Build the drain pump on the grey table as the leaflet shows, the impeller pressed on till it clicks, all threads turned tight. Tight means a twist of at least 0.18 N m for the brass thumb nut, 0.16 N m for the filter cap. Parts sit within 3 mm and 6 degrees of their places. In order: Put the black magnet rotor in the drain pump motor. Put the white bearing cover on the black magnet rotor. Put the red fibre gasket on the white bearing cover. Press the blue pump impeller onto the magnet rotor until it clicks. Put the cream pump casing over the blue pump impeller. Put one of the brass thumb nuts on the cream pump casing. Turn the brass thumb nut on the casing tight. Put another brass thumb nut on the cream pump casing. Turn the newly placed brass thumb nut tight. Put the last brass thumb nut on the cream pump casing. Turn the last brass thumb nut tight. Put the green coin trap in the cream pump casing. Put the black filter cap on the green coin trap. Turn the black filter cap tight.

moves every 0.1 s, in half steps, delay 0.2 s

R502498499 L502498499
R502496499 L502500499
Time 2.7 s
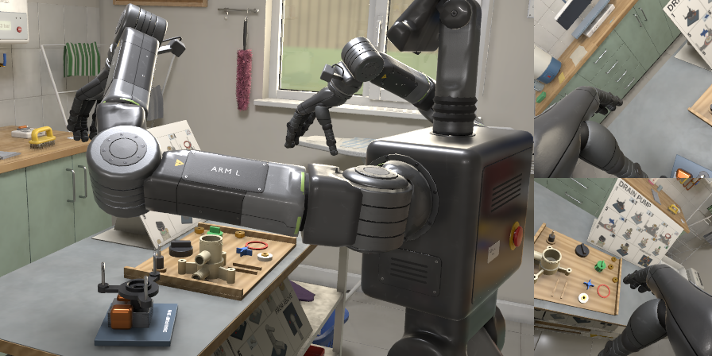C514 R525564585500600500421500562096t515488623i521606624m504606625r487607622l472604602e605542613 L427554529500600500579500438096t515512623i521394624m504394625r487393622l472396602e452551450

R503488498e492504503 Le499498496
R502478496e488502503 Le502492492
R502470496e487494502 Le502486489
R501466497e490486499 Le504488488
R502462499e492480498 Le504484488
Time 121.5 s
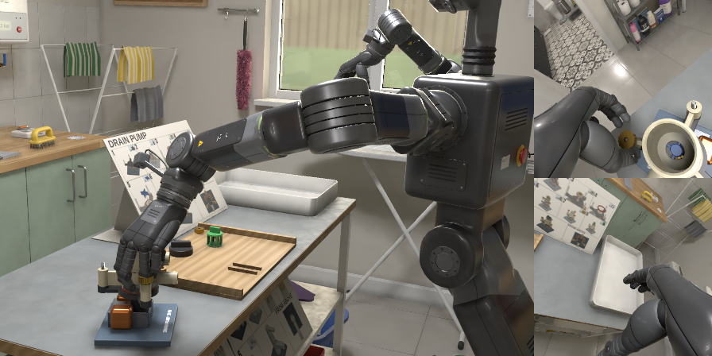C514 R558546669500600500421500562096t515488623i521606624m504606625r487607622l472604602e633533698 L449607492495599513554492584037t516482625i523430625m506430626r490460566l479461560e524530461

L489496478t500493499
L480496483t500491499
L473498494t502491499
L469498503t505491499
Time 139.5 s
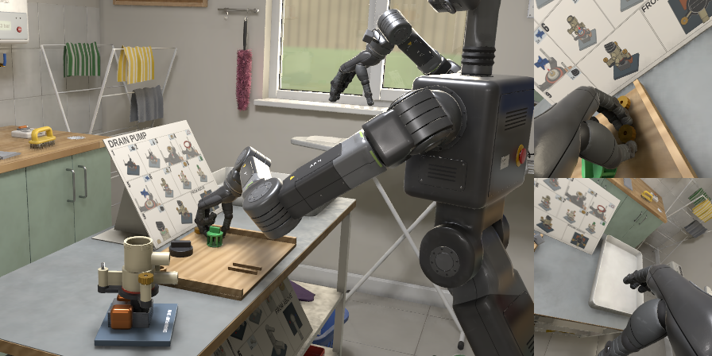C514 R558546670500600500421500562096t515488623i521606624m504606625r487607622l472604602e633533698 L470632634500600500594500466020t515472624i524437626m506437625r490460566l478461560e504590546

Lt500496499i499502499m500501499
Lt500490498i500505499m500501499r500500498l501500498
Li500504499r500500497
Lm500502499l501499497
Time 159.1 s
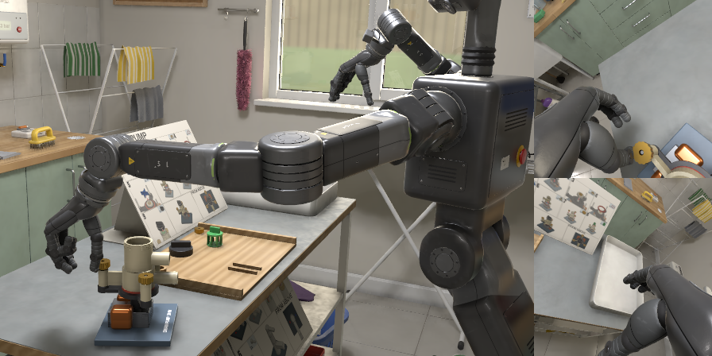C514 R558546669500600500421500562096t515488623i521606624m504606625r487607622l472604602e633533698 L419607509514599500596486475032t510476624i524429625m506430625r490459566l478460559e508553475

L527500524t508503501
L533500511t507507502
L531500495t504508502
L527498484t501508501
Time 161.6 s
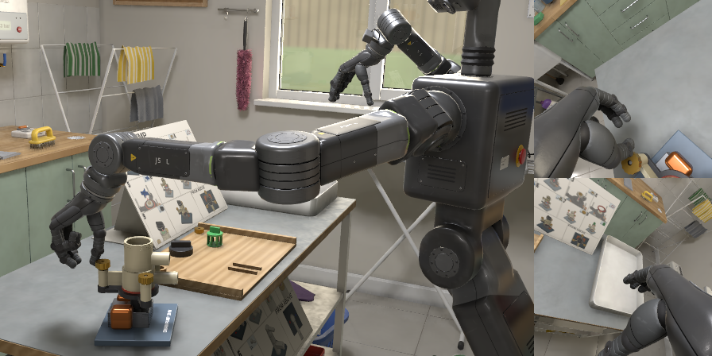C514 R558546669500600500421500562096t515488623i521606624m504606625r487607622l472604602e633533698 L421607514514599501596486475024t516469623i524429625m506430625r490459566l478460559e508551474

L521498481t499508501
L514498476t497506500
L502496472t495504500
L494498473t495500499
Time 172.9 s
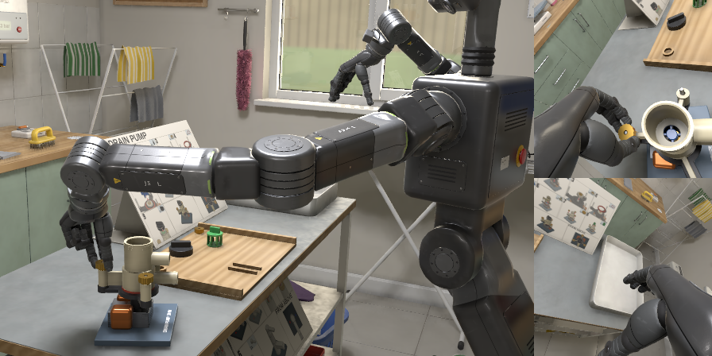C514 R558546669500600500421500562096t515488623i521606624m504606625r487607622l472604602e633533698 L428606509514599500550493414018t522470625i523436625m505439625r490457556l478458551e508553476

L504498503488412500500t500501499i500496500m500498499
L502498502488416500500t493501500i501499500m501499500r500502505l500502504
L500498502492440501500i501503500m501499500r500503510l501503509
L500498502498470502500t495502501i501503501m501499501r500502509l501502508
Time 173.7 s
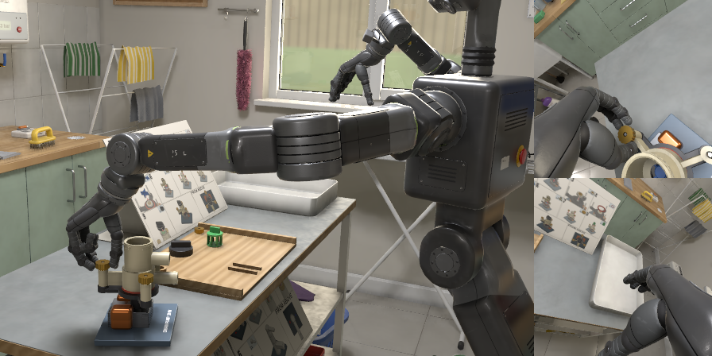C514 R558546669500600500421500562096t515488623i521606624m504606625r487607622l472604602e633533698 L428606509514599501596486475024t515474625i524436625m506434625r490460566l479461560e514543468

Lt501486496i499505498m500506498r500500499l500500499
Lt501479494i498508497m500509497r500500497l500500497
L502498500t501486497i499506498m500505499l501500497
L502498500500506500500t501485496i499507498m500506498r500500497
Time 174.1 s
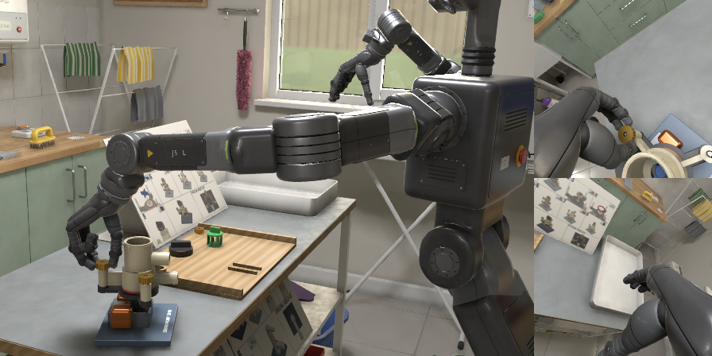C514 R558546669500600500421500562096t515488623i521606624m504606625r487607622l472604602e633533698 L428606509514599500596486475019t515471624i524437625m506437624r490460565l479461558e514543468

L500498500502522500500t502482495i499509497m499507497r500500497l501499497
L500498500506538501500t502482494
L502498500508546501500t501481494i498511497m500509497r500500497l500500498
L502496502508548501500t500479493i498511497m500509497r500499497l500500498
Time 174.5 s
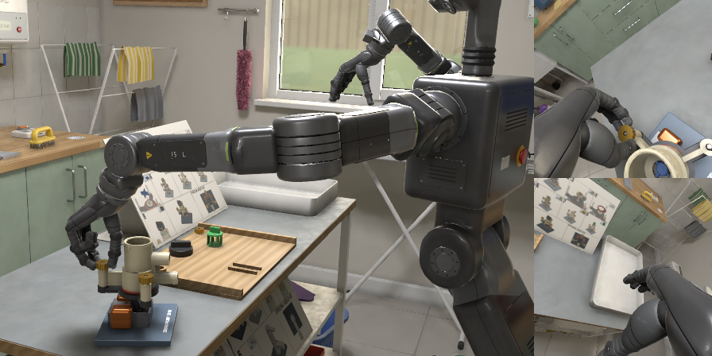C514 R558546669500600500421500562096t515488623i521606624m504606625r487607622l472604602e633533698 L428606509514599500591487462017t517470624i524438625m505437624r490460561l479460555e514543468

L502498502506548499500t499477492i497513496m500510496l500500498
L501498504506548499500t498474490i497515494m500511495r500499498l500499498
L503498505506546499500t496474490r500499498
L504496503506544501500t494474490l500499499
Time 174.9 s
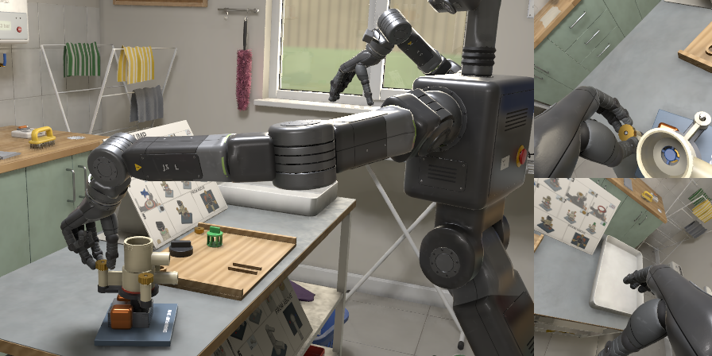C514 R558546669500600500421500562096t515488623i521606624m504606625r487607622l472604602e633533698 L428606509514599500574489434015t521469624i523438625m505439624r490459558l479460552e511548471

L504496501504534501500t493474490i498513496r499499499l500499499
L502498500504522501500
L502498500502516500500
L502498500502516500500t491475489i499513495r500499499
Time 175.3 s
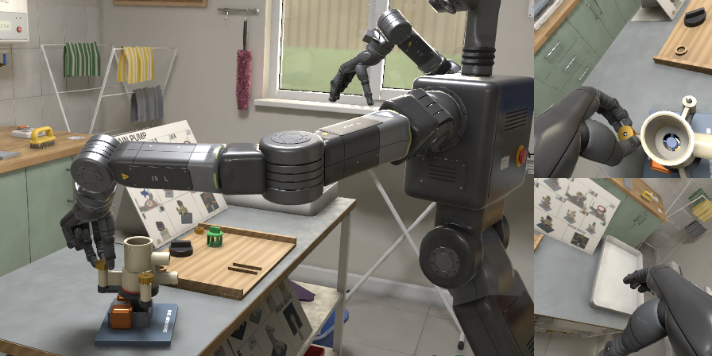C514 R558546669500600500421500562096t515488623i521606624m504606625r487607622l472604602e633533698 L428606509514599501556493418014t522468624i523439625m505439624r490458556l478459551e508553475

L502498500502518498500t489475489
L502498500500516498500
L500498500500508500500
Lt487476490i498511496
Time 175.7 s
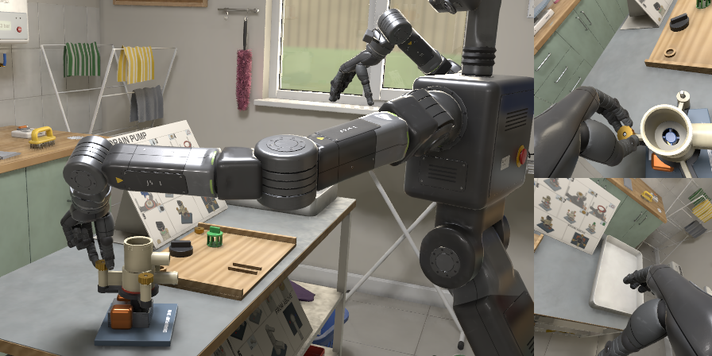C514 R558546669500600500421500562096t515488623i521606624m504606625r487607622l472604602e633533698 L428606509515599501547494412013t522467624i524440625m505439624r490457556l478459551e506555478

hold
hold
L500498500t486476490i498510497
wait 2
L500498500
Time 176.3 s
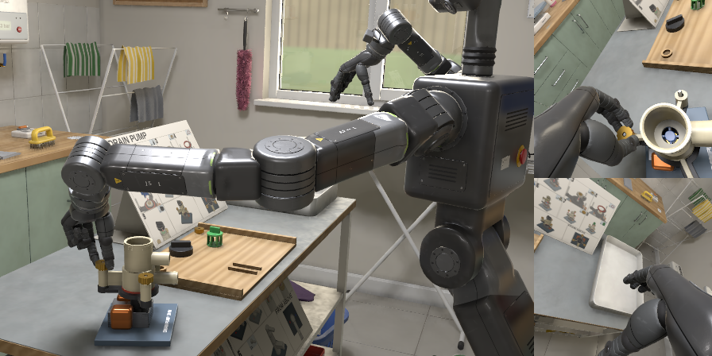C514 R558546669500600500421500562096t515488623i521606624m504606625r487607622l472604602e633533698 L428606509514599501547494412013t521467624i524441625m505438624r490457556l478459551e506555478

hold
Lt494488496i499504498m501506498
L498498500t501500500i500499500m500501500
L498498498496480499500t500501500i500499500m500499500
L498498498490442500500t499502500i500499500m500498500
L500498498486414500500t498501500i500498500m500497500
L502496500488408500500t498502500i500499500m500497500
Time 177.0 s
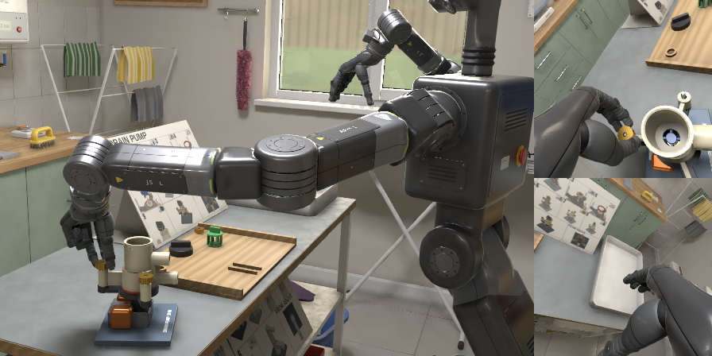C514 R558546669500600500421500562096t515488623i521606624m504606625r487607622l472604602e633533698 L428606509515599500567490426018t523470624i524438625m505437624r490457556l478459551e509552474

L504496503490414502500t496504500i499495500m500495501r500500503l500500502
L502496502490428502500t493500500i499500500m501502501r500502510l501502509
L502498502494458501500t494500500i499500500m501503501
L500498502i500501500
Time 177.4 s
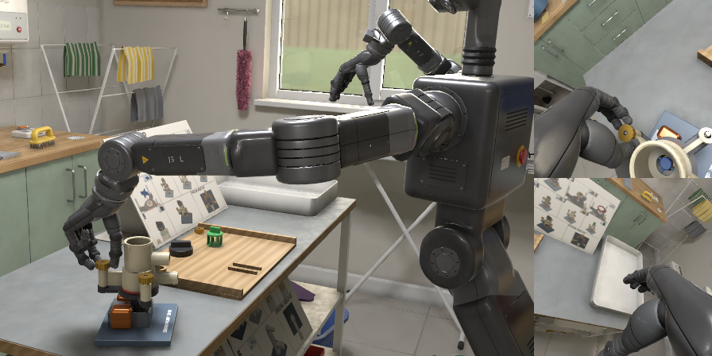C514 R558546669500600500421500562096t515488623i521606624m504606625r487607622l472604602e633533698 L428606509514599500594487469024t518473624i524434625m505433625r490458560l478459554e514543468

Li500499500m500505500
Lm500505500
Lt500497500i500501500m500501500
Lt501489498i499505499m500503498r500500499l500500498
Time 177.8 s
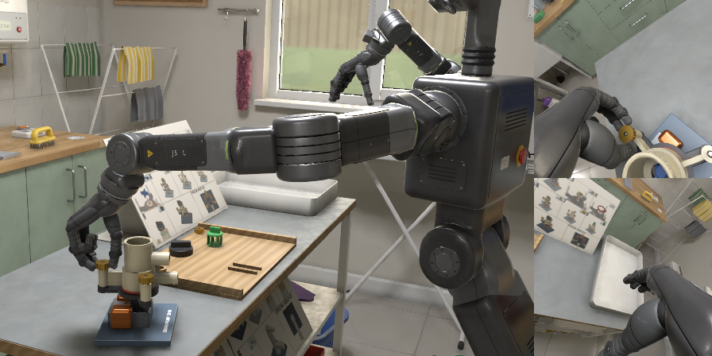C514 R558546669500600500421500562096t515488623i521606624m504606625r487607622l472604602e633533698 L428606509514599500596486475022t515473625i524435625m506438626r490459566l479461560e514543468

Lt501483496i499508498m500506497r500500497
Lt501485496l501500497
Lt501484495i499507498m500508497r500500497
Lt502481494i499509497m500509496r500500497l501500497
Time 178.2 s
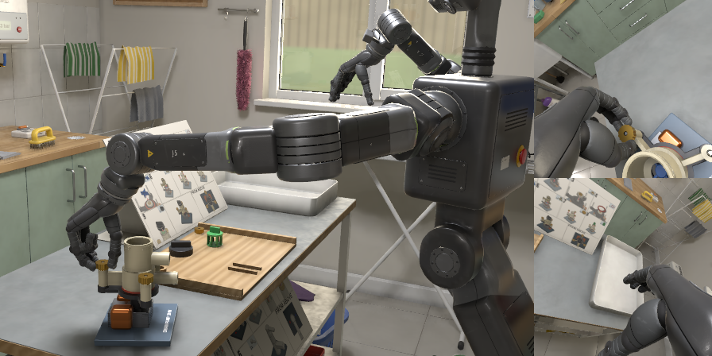C514 R558546669500600500421500562096t515488623i521606624m504606625r487607622l472604602e633533698 L428606509514599500596486475018t515470625i524437625m506438625r490459563l479461558e514543468

L502496502502508500500
L502496502504526501500m499509496r500500497l500500498
L504496503506540501500l500500498
L503496505506546501500r500499497l500500498
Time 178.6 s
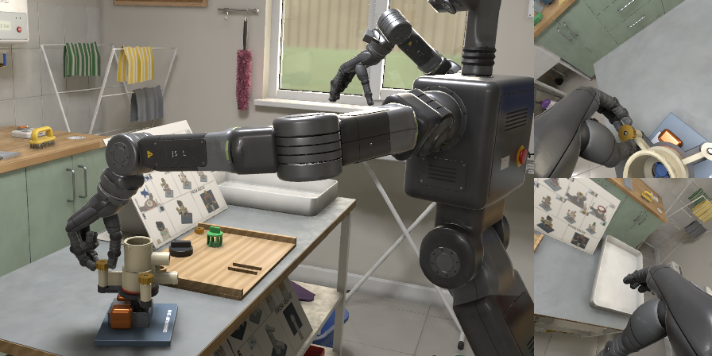C514 R558546669500600500421500562096t515488623i521606624m504606625r487607622l472604602e633533698 L428606509514599500594487468017t516470624i524437625m506438625r490460560l479461555e514543468

L503496505506546499500
L501496504508546499500t498481493i498509497r500499498l500499498
L503496505508548499500t497479492i498511497m501509496
L503496505508548501500t496476491i498512496m501510496r500499499
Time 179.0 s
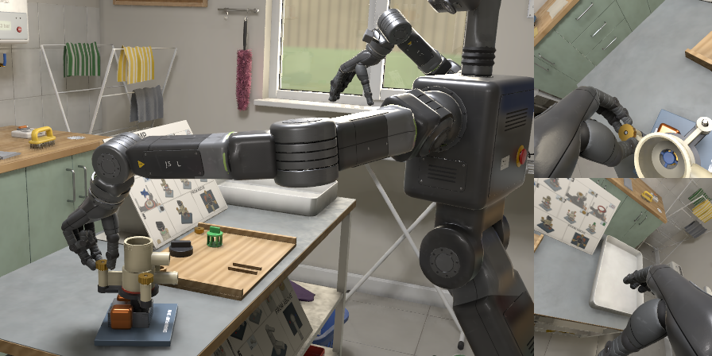C514 R558546669500600500421500562096t515488623i521606624m504606625r487607622l472604602e633533698 L428606509514599500579489440016t520469624i524437625m505439624r490459558l479460553e512546470

L505496507506544499500t494476490i498514495m501510495l500499499
L507496507504532499500t492476490r499499499
L507496507502524498500t491476490m500508496r499499499l500499499
L504496503500500500500
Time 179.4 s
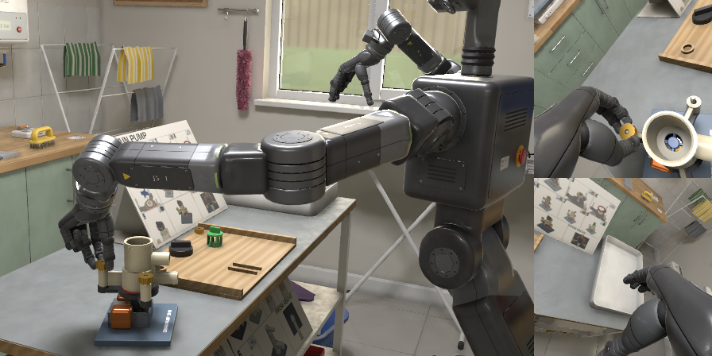C514 R557546669500600500421500562096t515488623i521606624m504606625r487607622l472604602e633533698 L427606508514599500559492420014t523468624i524437625m505441624r490458556l478459551e509553474

Lt489476490
hold
L504496503500500500500
Lt489476490
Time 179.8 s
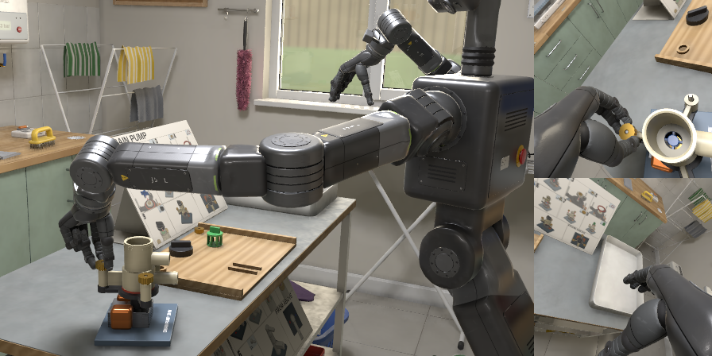C514 R558546669500600500421500562096t515488623i521606624m504606625r487607622l472604602e633533698 L428606509514599500560492420014t521468624i524437625m504441624r490457556l478458551e509553474

Lt494478492i498512496m501507497
L503496505498496500500t495490497i499505499m501503499
L505496507498488500500t500501500i500499500m500499500
L505496507498486498500
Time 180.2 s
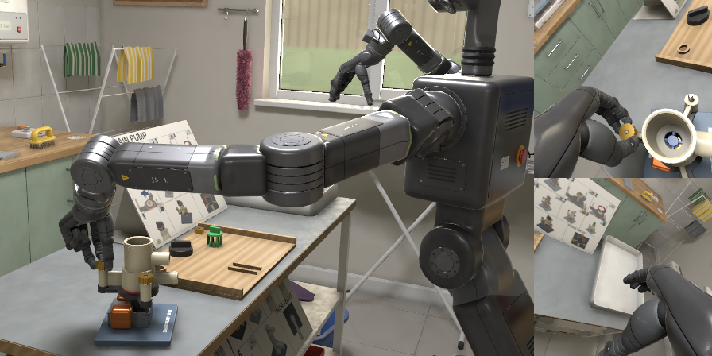C514 R558546669500600500421500562096t515488623i521606624m504606625r487607622l472604602e633533698 L428606509514599500561492421015t521469624i523436625m505441624r490457556l478458551e509552474

L505496507498488498500t500501500i500498500m500498500
L505490505498492500500t500501500i500498500m500498500
L504482503t500502500i500496500m500497500
L500472500t497504500m501494500r500502504l500501504
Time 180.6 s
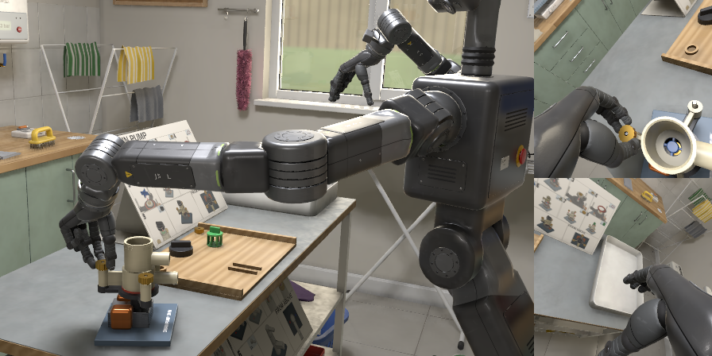C514 R558546669500600500421500562096t515488623i521606624m504606625r487607622l472604602e633533698 L428606509514599500567491427021t521472624i523434625m504437625r490457556l478458551e510550472

L496466499t495504500m502493500r500501504l500501503
L496466499m502495501r500502507l501502505
L498468502t497501500l500500503
L500478502t498500500r500500504l500499503
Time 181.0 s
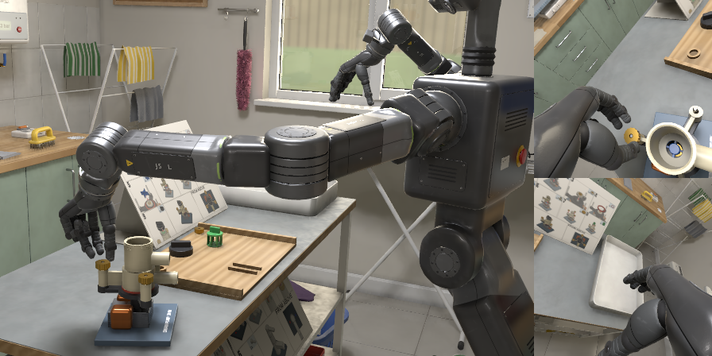C514 R558546669500600500421500562096t515488623i521606624m504606625r487607622l472604602e633533698 L427599509514599500568490427030t517476624i524431625m506430625r490459562l478460555e510550473

L502488500r500500502l500500502
L502496500r500500502
hold
Lr500500501l501500501
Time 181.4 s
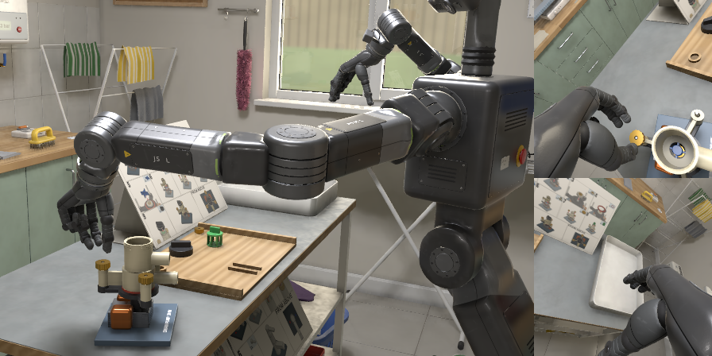C514 R558546669500600500421500562096t515488623i521606624m504606625r487607622l472604602e633533698 L427597509514599500568490427030t515476624i524431625m506430625r490460565l478460558e510549473

L502492500
L502480502
L503468507l500501501
L507462523500498500500
L512468542500494500500
L520488570500490502500
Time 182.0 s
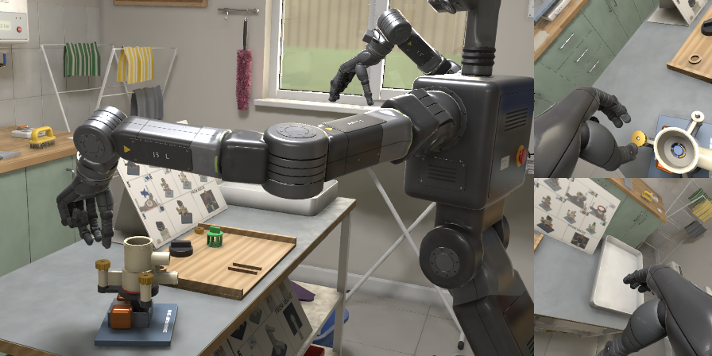C514 R558546669500600500421500562096t515488623i521606624m504606625r487607622l472604602e633533698 L427594510514599500568490427030t515476624i524431625m506430625r490460566l478461559e509549473

L525510591500488502500
L529522603500486502500
L528524607500484502500
L527522605499480504500
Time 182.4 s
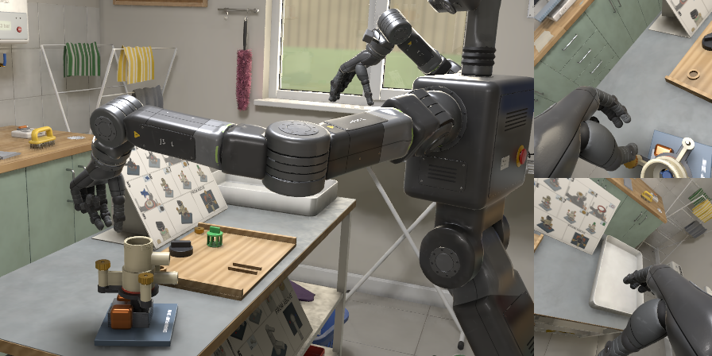C514 R558546669500600500421500562096t515488623i521606624m504606625r487607622l472604602e633533698 L431593525513599501573491432030t515476624i523431625m506430625r490460566l478461559e509549473

L526522607499478504500
L528522607497478504500
L528522607497478504500
L529522605499476504500
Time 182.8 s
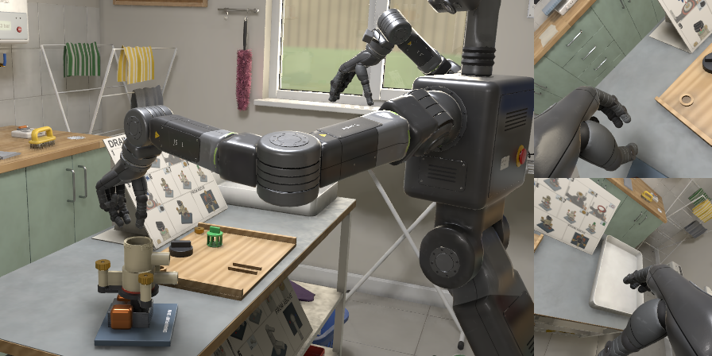C514 R558546669500600500421500562096t515488623i521606624m504606625r487607622l472604602e633533698 L436598546511599501582492443030t515476624i523431625m506430625r490460566l478461559e506556479

L529522605499476504500e470542564
L530522608497476504500
L528520607497476504500
L528522607499474504500
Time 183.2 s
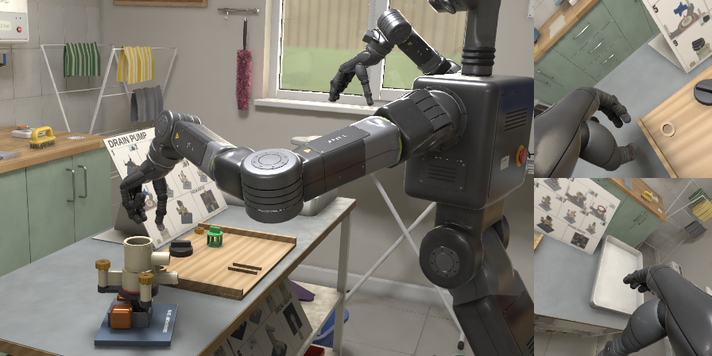C514 R558546669500600500421500562096t515488623i521606624m504606625r487607622l472604602e633533698 L441603567508600502590493457030t515476624i523431625m506430625r490460566l478461559e500565492

L528522607499474504500
L531522606497476504500
L529520603497476506500
L529522603497476506500
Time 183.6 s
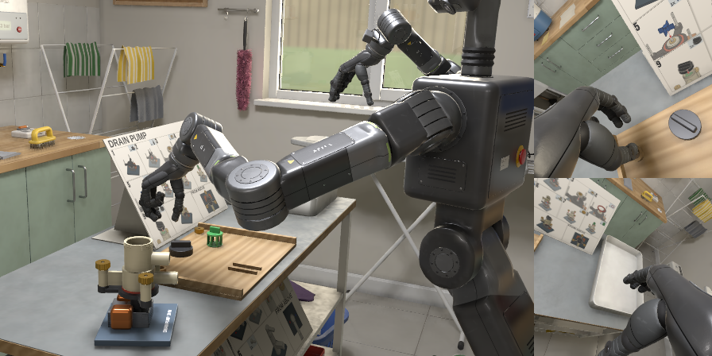C514 R558546669500600500421500562096t515488623i521606624m504606625r487607622l472604602e633533698 L446608589506600502596495474030t515476624i523431625m506430625r490460566l478461559e495574512

L529522603497478504500
L529522603499480504500e509512613
L527522601499482504500e514504609
L526520595499484504500
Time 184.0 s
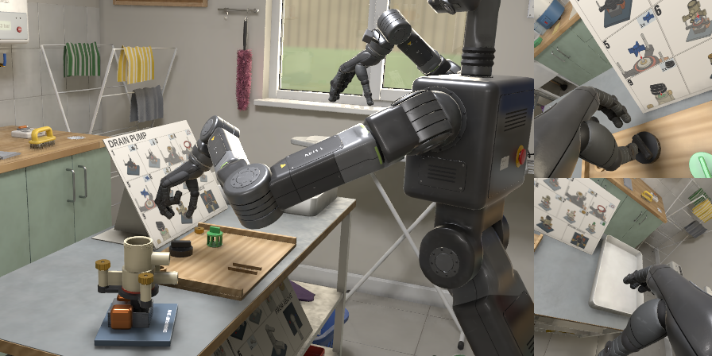C514 R558546670500600500421500562096t515488623i521606624m504606625r487607622l472604602e633533698 L451613611503600501599497490030t515476624i523431625m506430625r490460566l478461559e496579535

L524518584500486502500
L521516574500488502500
L517512565500490502500
L514512553500494502500
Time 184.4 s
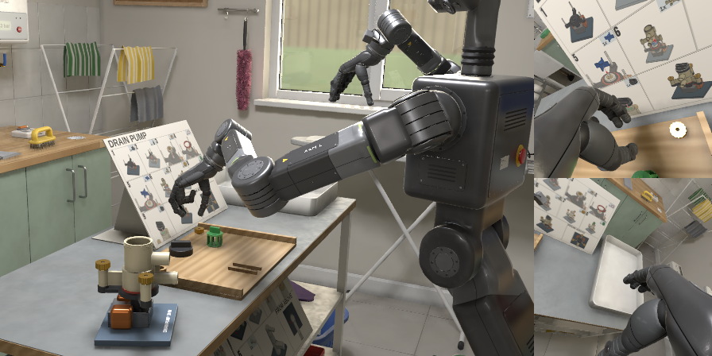C514 R558546670500600500421500562096t515488623i521606624m504606625r487607622l472604602e633533698 L456617629502600500600498501030t515476624i523431625m506430625r490460566l478461559e500579555

L512512540500496502500
L509516524500496502500
L504516511
L502512500
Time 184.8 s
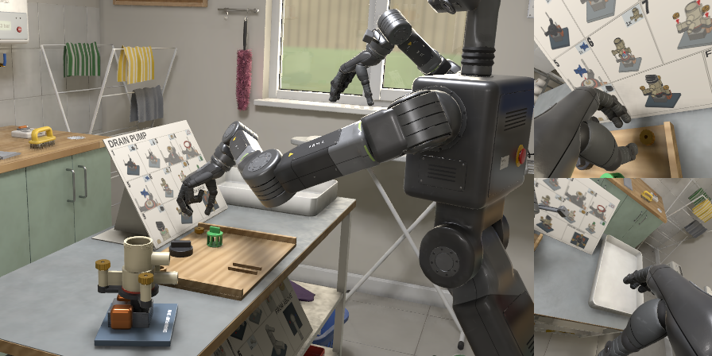C514 R558546670500600500421500562096t515488623i521606624m504606625r487607622l472604602e633533698 L459620640501600499600500505030t515476624i523431625m506430625r490460566l478461559e505578565

hold
hold
hold
hold
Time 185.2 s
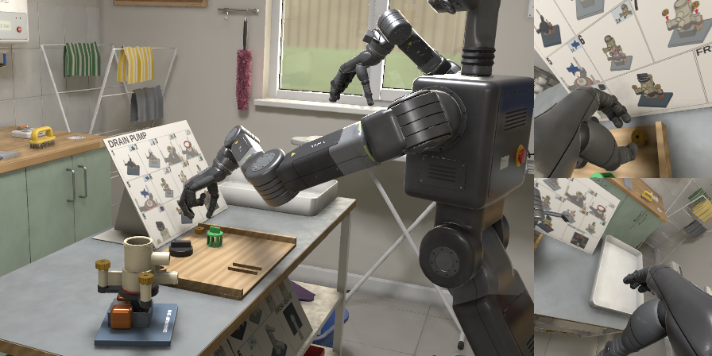C514 R558546670500600500421500562096t515488623i521606624m504606625r487607622l472604602e633533698 L459622641500600499600500506030t515476624i523431625m506430625r490460566l478461559e505578566

hold
hold
L499498496
L499498494
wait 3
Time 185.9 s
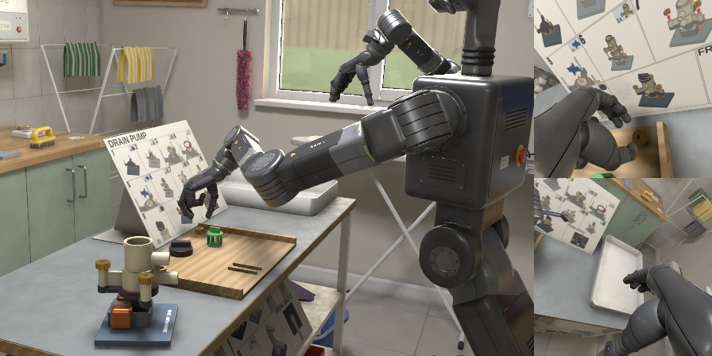C514 R558546670500600500421500562096t515488623i521606624m504606625r487607622l472604602e633533698 L459622640500600499600500506030t515476624i523431625m506430625r490460566l478461559e505579565

L500508498
L500518500
L502528500
L502530498
L503530496
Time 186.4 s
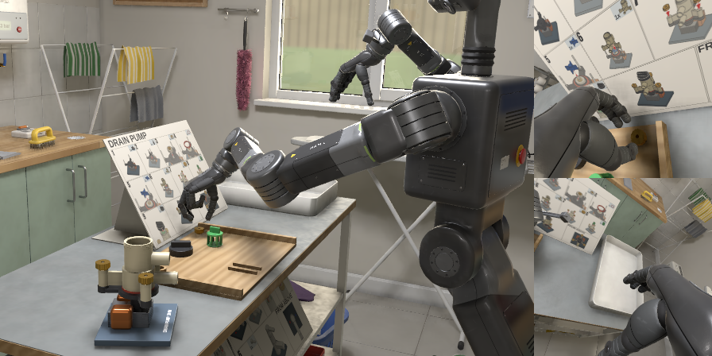C514 R558546670500600500421500562096t515488623i521606624m504606625r487607622l472604602e633533698 L459625641500600499600500506030t515476624i523431625m506430625r490460566l478461559e506580566

L501524496
L500516498
L500512498
hold
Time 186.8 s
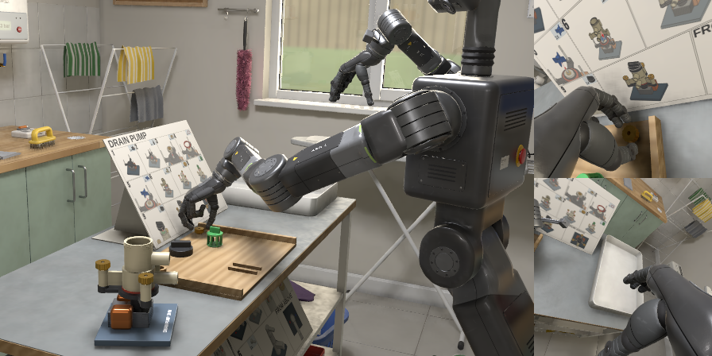C514 R558546670500600500421500562096t515488623i521606624m504606625r487607622l472604602e633533698 L459631641500600499600500506030t515476624i523431625m506430625r490460566l478461559e507582566

L500500498
hold
Lt500495500i500504500m500505500
hold
Lt500495500i500504500m500505500
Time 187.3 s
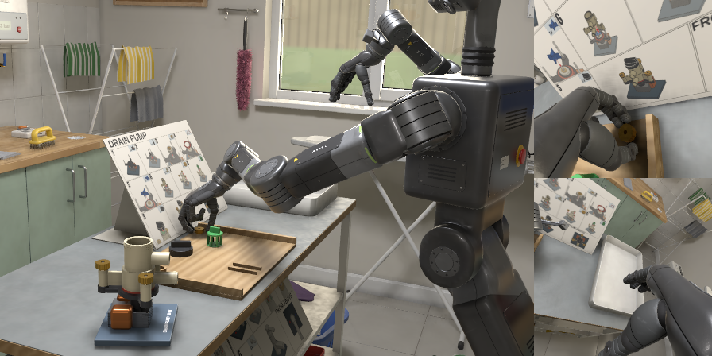C514 R558546670500600500421500562096t515488623i521606624m504606625r487607622l472604602e633533698 L459632641500600499600500506030t515475624i523431625m506430625r490460566l478461559e508582566

Lt500496500i500504500m500505500
Lt500501500i500504500m500506500
Lt500497499i500501500m500502499
Lt500492498i500501499m500502498r500500499l501500499
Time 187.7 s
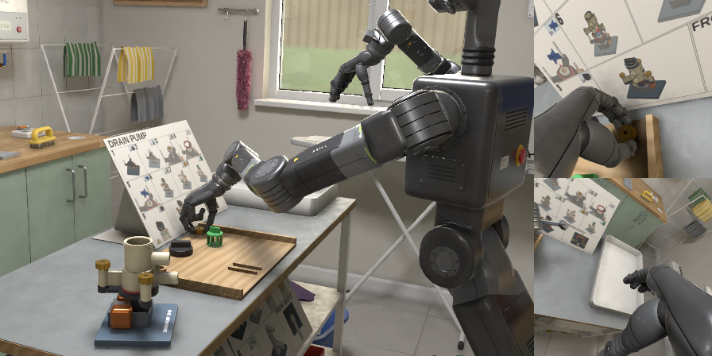C514 R558546670500600500421500562096t515488623i521606624m504606625r487607622l472604602e633533698 L459632641500600499600500506020t515471625i524436625m506436626r490460566l478461559e508582566

Lt501488497i499502499m500502498r500500497l501499497
Lt500491498
Li499504499m500505498r500500497l501500497
Lr500500497l500500498
